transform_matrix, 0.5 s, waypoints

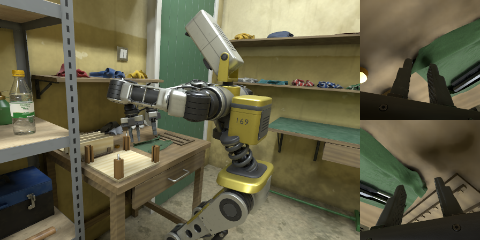R 477 -50 846, -22 0 -98, 72 -67 -16, 44. L 479 95 836, -24 -1 -97, -74 -65 19, 24. Base. Camera -298 791 1182, 57 -79 -22, -80 -59 6
right matrix: 0.654 0.724 -0.219 0.477 0.742 -0.671 -0.003 -0.050 -0.149 -0.160 -0.976 0.846; gripper: 0.044
left matrix: 0.629 -0.739 -0.243 0.479 -0.763 -0.647 -0.008 0.095 -0.151 0.190 -0.970 0.836; gripper: 0.024
base: 0.000 0.000 0.000

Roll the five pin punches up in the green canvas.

right matrix: 0.808 0.575 -0.130 0.447 0.582 -0.813 0.011 -0.029 -0.099 -0.085 -0.992 0.869
left matrix: 0.638 -0.749 -0.179 0.483 -0.761 -0.648 -0.004 0.101 -0.112 0.139 -0.984 0.876
